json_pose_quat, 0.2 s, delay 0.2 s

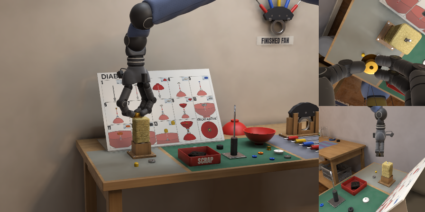R 901 78 170, 1 0 -100, -6 -100 0, 17, tips 0 -24 158, 15 15 160, -15 16 160. Camera -181 1271 487, 62 -76 -17, -77 -63 -1
{"arm": {"position": [0.901, 0.078, 0.170], "rotation": [0.002, 1.000, -0.031, 0.004], "gripper": 0.017, "thumb": [0.000, -0.024, 0.158], "index": [0.015, 0.015, 0.160], "middle": [-0.015, 0.016, 0.160]}}

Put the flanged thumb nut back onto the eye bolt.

{"arm": {"position": [0.926, -0.004, 0.193], "rotation": [0.006, 0.965, 0.262, 0.001], "gripper": 0.002, "thumb": [0.000, -0.020, 0.156], "index": [0.015, 0.011, 0.158], "middle": [-0.015, 0.013, 0.158]}}
